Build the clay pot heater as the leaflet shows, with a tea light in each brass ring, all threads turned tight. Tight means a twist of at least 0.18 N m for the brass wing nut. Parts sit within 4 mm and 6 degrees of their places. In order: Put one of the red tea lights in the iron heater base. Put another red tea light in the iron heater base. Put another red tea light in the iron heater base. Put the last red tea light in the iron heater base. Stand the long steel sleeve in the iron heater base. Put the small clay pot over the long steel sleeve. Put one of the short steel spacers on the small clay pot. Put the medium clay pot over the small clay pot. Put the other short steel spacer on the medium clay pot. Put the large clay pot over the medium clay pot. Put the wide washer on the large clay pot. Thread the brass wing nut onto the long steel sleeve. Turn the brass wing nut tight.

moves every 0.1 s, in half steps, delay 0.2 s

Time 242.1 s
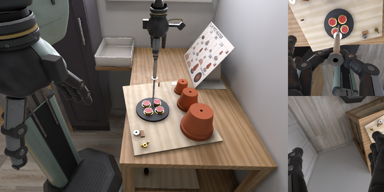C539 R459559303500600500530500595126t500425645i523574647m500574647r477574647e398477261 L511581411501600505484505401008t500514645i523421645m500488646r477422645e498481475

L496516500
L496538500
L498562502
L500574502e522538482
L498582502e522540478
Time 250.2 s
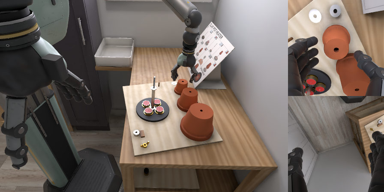C539 R459559303500600500530500595126t500425645i523574647m500574647r477574647e398478261 L554637450500600500591500458068t500544645i523458647m500458646r477458647e503523487

L498508502
L498508500
L498508500
L498508500
L496508500
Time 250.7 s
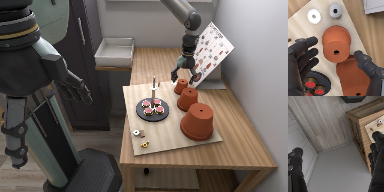C539 R459559303500600500530500595126t500425645i523574647m500574647r477574647e398478261 L554639450500600500591500458068t500544645i523458647m500458646r477458647e503525486

L498508500
L498508502t500497500i500503500m500504500r500503500
L498508502t500493500i500507500m500507500r500507500
L498508500t500490500i500510500m500510500r500510500
L498508500t500488500i500512500m500511500r500512500
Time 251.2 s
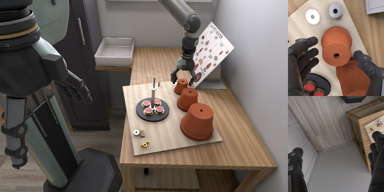C539 R459559303500600500530500595126t500425645i523574647m500574647r477574647e398478261 L554642450500600500591500458064t500542645i523460647m500461646r477460647e503526485

L496506500t500488500i500512500m500512500r500512500
Lt500495499i500501500m500502500r500501500
Lt500485496i500503498m500509498r500503498
L496504502500500502500t500474491i500507497m500514496r500507497
Lt500472491i500510497m500517496r500510497
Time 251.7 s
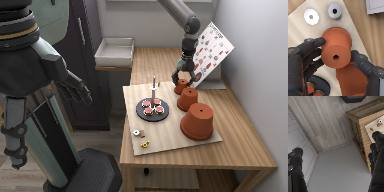C539 R459559303500600500530500595126t500425645i523574647m500574647r477574647e398478261 L554643450500600500591500458053t500536645i523471646m500465647r477471646e504527485

Lt500471490i500513497m500522495r500512497
Lt500472491m500523495
L494490501
L494472501
L496442500e499464510
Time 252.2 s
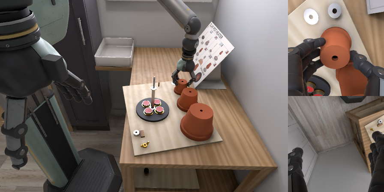C539 R459559303500600500530500595126t500425645i523574647m500574647r477574647e398478261 L554643450499600500591501458051t500533644i523473646m500464646r477473645e504527485

L492414495
L485394486
L474386479
L465384470
L456386459
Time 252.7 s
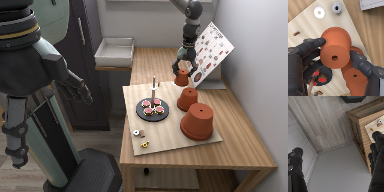C539 R459559303500600500530500595126t500425645i523574647m500574647r477574647e398478261 L551620448500600500591500458051t500533644i523473646m500464646r477473645e500515491

L445396450
L435408443e495442489
L428418435e498438480
L423428428e499436470
L415444425e502444464
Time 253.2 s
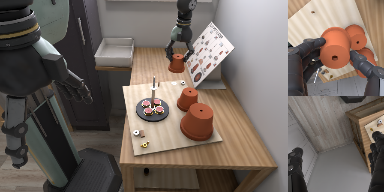C539 R459559303500600500530500595126t500425645i523574647m500574647r477574647e398477261 L536594434500600500591499458051t500533644i523473646m500464646r477473645e497500493

L413456423e507452454
L419474428e509458449
L428492437e511470449
L446506454
L468516475500500502500
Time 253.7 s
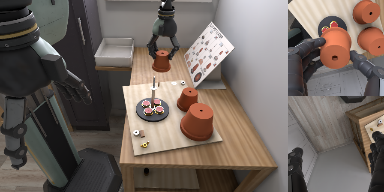C539 R459559303500600500530500595126t500425645i523574647m500574647r477574647e398477261 L515585414500600500591500458051t500533644i523473646m500464646r477473645e498488482

L487518491
hold
L498500502
hold
hold
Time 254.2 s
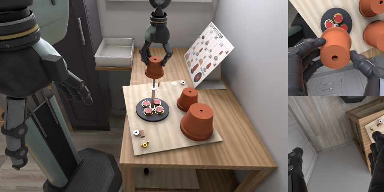C539 R459559303500600500530500595126t500425645i523574647m500574647r477574647e398477261 L511588410499600500591501458051t500533644i523473646m500464646r477473645e500489478

hold
L500522502
L502548502
L502566502
L502568500
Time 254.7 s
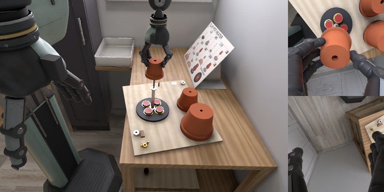C539 R459559303500600500530500595126t500425645i523574647m500574647r477574647e398478261 L511593410499600500591501458051t500533644i523473646m500464646r477473645e502492477

L500560500
L498540502
L498518502
hold
hold
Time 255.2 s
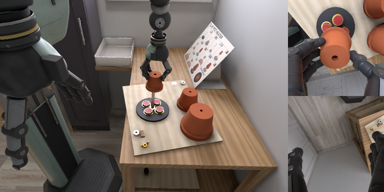C539 R459559303500600500530500595126t500425645i523574647m500574647r477574647e398478261 L512607410499600500591501458051t500533644i523473646m500464646r477473645e505500475

hold
L498498502
hold
hold
L498498504
hold
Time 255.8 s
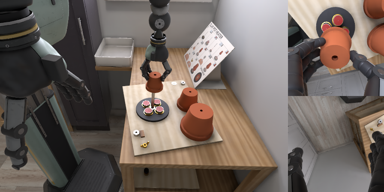C539 R459559303500600500530500595126t500425645i523574647m500574647r477574647e398478261 L512607410499600500591501458051t500533644i523473646m500464646r477473645e505500475

hold
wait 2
L498500500
L496502500
L496506500
L498508502e503502494
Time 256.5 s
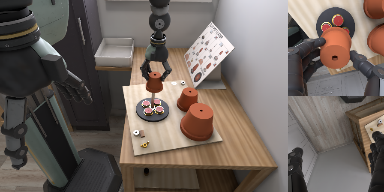C539 R459559303500600500530500595126t500425645i523574647m500574647r477574647e398478261 L512607410499600500591501458051t500533644i523473646m500464646r477473645e505500475

L498506502e502502496
L498506502e502504496
L498508502e503504494
L498506502
hold
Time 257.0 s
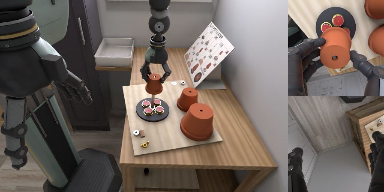C539 R459559303500600500530500595126t500425645i523574647m500574647r477574647e398477261 L512610410499600500591501458051t500533644i523473646m500464646r477473645e506501474

hold
hold
L498512502
L498530502
L498546500e511540491
L500550500e510550497
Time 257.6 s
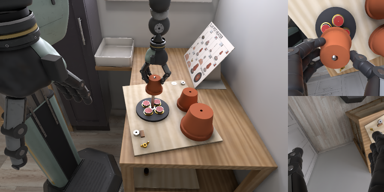C539 R459559303500600500530500595126t500425645i523574647m500574647r477574647e398477261 L512613411499600500591501458051t500533644i523473646m500464646r477473645e506503473

L498540502e506542497
L498524502
L498508500
L498500502
hold
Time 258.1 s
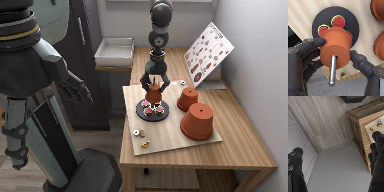C539 R459559303500600500530500595126t500425645i523574647m500574647r477574647e398478261 L512623410499600500591501458051t500533644i523473646m500464646r477473645e508512473

hold
Lt500479495i500510498m500518497r500509499
Lt500493499i500503500m500506500r500503500
L498496500t500501500i500499500m500499500r500499500
hold
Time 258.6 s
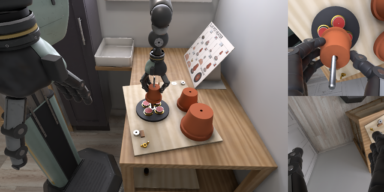C539 R459559303500600500530500595126t500425645i523574647m500574647r477574647e398478261 L512623411499600500591501458053t500534645i523472646m500464647r477472646e508512473

Lm500499500
L498494502t500500499i500499500r500499500
L498478502t500502500i500497500m500497500r500497500
L498458502t500507500i500491500m500494500r500491500
L498434502t500509500i500488500m500492500r500488500
L498420502t500507501m500495500r500490501
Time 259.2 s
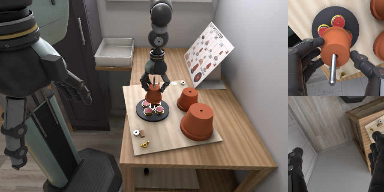C539 R459559303500600500530500595126t500425645i523574647m500574647r477574647e398478261 L512620410499600500591501458057t500536644i523469646m500461647r477470646e507509474

L496422502m500498500
L496436502m500501500e489460505
L498464502m500502500r500499500
Li500499501
hold
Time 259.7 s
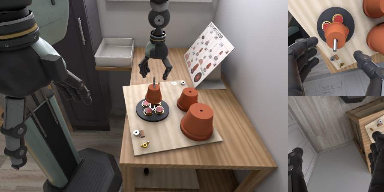C539 R459559303500600500530500595126t500425645i523574647m500574647r477574647e398477261 L512602410500600500591500458070t500544645i523459646m500456647r477458647e504499477

hold
L501490506500488500500t500499500i500502500m500502500r500502500
L505480515500474498500t500495500i500506500m500505500r500505500
L515478530500460498500t500492500i500509500m500508500r500509500
L524484545500448500500t500489500i500511500m500511500r500511500
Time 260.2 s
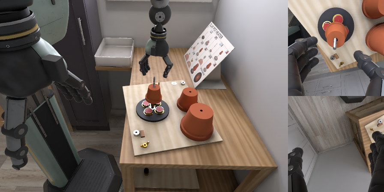C539 R459559302500600500530500595126t500425645i523574647m500574647r477574647e398477261 L512600411499600500593501464068t500544645i523458647m500458647r477459647e503499479

L532496557500444502500t500488500i500511500m500512500r500511500
L540506562500442502500t500493500i500505500m500505500r500505500
L545516569500438500500t500495500i500505500m500505500r500505500
L549522569500438500500t500497499i500502499m500502499r500502499e482518538
L551530569500440500500t500491498i500506499m500505499r500505499
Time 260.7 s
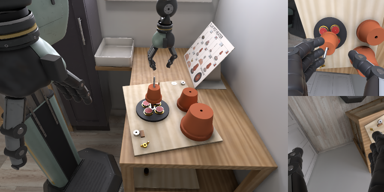C539 R459559303500600500530500595126t500425645i523574647m500574647r477574647e398477261 L521599425499600500599501513044t500532645i523471647m500470647r477471647e498502491

L552534567500442498500t500497500i500501500m500502500r500501500
L553542570500440500500t500495499i500503500m500502500r500503500
L556546566500440500500t500502501i500499501m500500501r500499501
L558552566500440498500i500499500r500499500
L558556564500440498500
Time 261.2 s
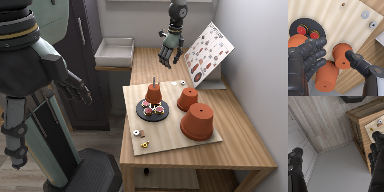C539 R459559303500600500530500595126t500425645i523574647m500574647r477574647e398477261 L536609443498600498577502564035t500526644i523475646m500474646r477475646e495510499

L556562560500440500500t500501500e511530489
L555568556500440498500e516530479
L555578554500440498500e520544476
L550582547500442498500e521556470
L541584536500450498500e517558466
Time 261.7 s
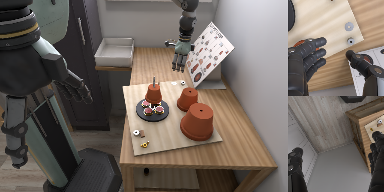C539 R459559303500600500530500595126t500425645i523574647m500574647r477574647e398477261 L551626460499600498530502595037t500528645i523474647m500473647r477473646e498519496

L528576523500460498500e518554464
L513562513500472498500e513546471
L504542504498486498500e508530481
L498522500498494498500
L498504500500498498500
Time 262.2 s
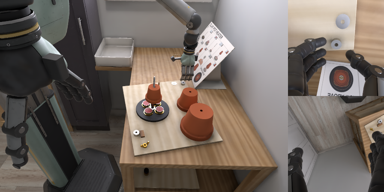C539 R459559303500600500530500595126t500425645i523574647m500574647r477574647e398478261 L560646468500600498492502600037t500528645i523474647m500473647r477473646e501531489

hold
hold
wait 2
L496498498
L496496498
hold
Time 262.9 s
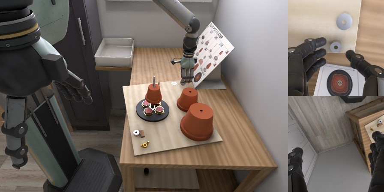C539 R459559303500600500530500595126t500425645i523574647m500574647r477574647e398478261 L560648468501600497491503600037t500528645i523474647m500473647r477473646e501532489

hold
L498498500
hold
L498500500
L496504500
L494508497
L494510497
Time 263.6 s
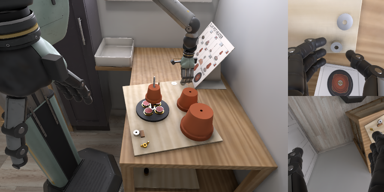C539 R459559303500600500530500595126t500425645i523574647m500574647r477574647e398478261 L560649467501600497491503600037t500528645i523474647m500473647r477473646e501532489

L496508500
L498508500
L498510500t500497500i500503500m500504500r500503500
L498510500500500502500t500493500i500507500m500508500r500506500
L498508500t500490500i500510500m500506500r500510500
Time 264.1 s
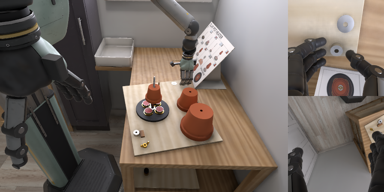C539 R459559303500600500530500595126t500425645i523574647m500574647r477574647e398478261 L560652467501600497491503600036t500528645i523474647m500474647r477474646e501534487

L498508500t500495500i500505500m500506500r500504500
L498506500t500495500i500505500m500505500r500505500
Lt500499500i500501500m500502500r500499500
L496500500t500495499i500502500m500502499r500502500
Lt500494497i500502499m500503498r500502499
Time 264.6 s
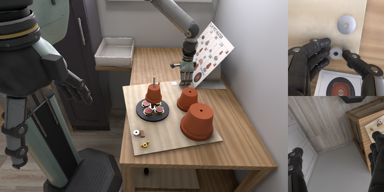C539 R459559303500600500530500595126t500425645i523574647m500574647r477574647e398478261 L560654467500600497490503600022t500521645i523483647m500481647r477482646e502536486

hold
Lt500494498i500503499m500506498r500503499
L498494500
L496478498
L490456495t500496499
